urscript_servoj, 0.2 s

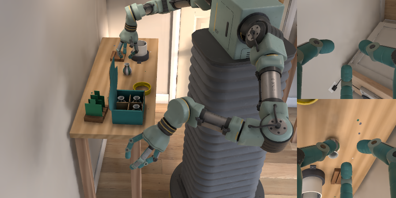R joints 44 59 -47 118 101 -123 120, 450 -357 184, 18 -12 -98, 84 -51 21, 34, tips 0 -25 146, 21 13 147, -22 12 147. L joints 30 64 -38 115 57 -77 72, 550 410 208, 68 9 -73, -73 -6 -68, 40, tips 0 28 146, 24 -14 146, -24 -14 146. Torso joints 484. Base. Camera 679 1187 1042, -18 -79 -59, -98 22 0
servoj([0.7629, 1.0234, -0.8177, 2.0527, 1.7625, -2.1457, 2.0954]) # right
rq_move(195) # right
set_thumb([0.000, -0.025, 0.146]) # right
set_index([0.021, 0.013, 0.147]) # right
set_middle([-0.022, 0.012, 0.147]) # right
servoj([0.5302, 1.1213, -0.6587, 2.0008, 0.9950, -1.3506, 1.2524]) # left
rq_move(183) # left
set_thumb([0.000, 0.028, 0.146]) # left
set_index([0.024, -0.014, 0.146]) # left
set_middle([-0.024, -0.014, 0.146]) # left
set_torso([0.484])
set_base([0.000, 0.000, 0.0000])

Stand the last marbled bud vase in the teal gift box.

rq_move(194) # right
set_thumb([0.000, -0.024, 0.146]) # right
servoj([0.5296, 1.1212, -0.6583, 1.9998, 0.9939, -1.3490, 1.2515]) # left
set_index([0.025, -0.014, 0.146]) # left
set_middle([-0.025, -0.014, 0.146]) # left
